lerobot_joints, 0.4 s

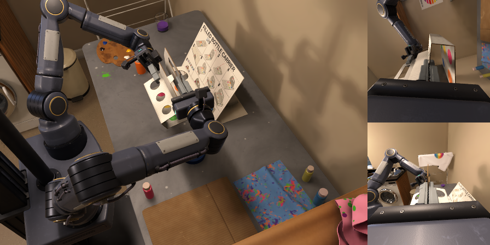R joints 15 25 17 87 65 80 -110, 493 -62 552, 0 100 0, 100 0 0, 1. L joints 39 34 39 102 53 70 126, 453 79 448, -1 -100 0, 38 0 -93, 1. Torso joints 590. Base. Camera 298 -717 1250, 17 58 -80, 93 -37 -8
{"right_j1.pos": 14.6, "right_j2.pos": 25.4, "right_j3.pos": 16.7, "right_j4.pos": 87.4, "right_j5.pos": 64.8, "right_j6.pos": 79.6, "right_j7.pos": -109.7, "right_grip.pos": 1, "left_j1.pos": 39.3, "left_j2.pos": 33.5, "left_j3.pos": 39.3, "left_j4.pos": 101.7, "left_j5.pos": 53.3, "left_j6.pos": 70.2, "left_j7.pos": 125.6, "left_grip.pos": 1, "t1.pos": 590.1, "forward.pos": 0.0, "left.pos": 0.0, "turn_left.pos": 0.0}

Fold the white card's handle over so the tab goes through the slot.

{"right_j1.pos": 15.4, "right_j2.pos": 23.9, "right_j3.pos": 16.7, "right_j4.pos": 90.8, "right_j5.pos": 65.2, "right_j6.pos": 79.5, "right_j7.pos": -111.4, "right_grip.pos": 0, "left_j1.pos": 39.3, "left_j2.pos": 33.5, "left_j3.pos": 39.3, "left_j4.pos": 101.7, "left_j5.pos": 53.4, "left_j6.pos": 70.1, "left_j7.pos": 125.6, "left_grip.pos": 0, "t1.pos": 590.1, "forward.pos": 0.0, "left.pos": 0.0, "turn_left.pos": 0.0}
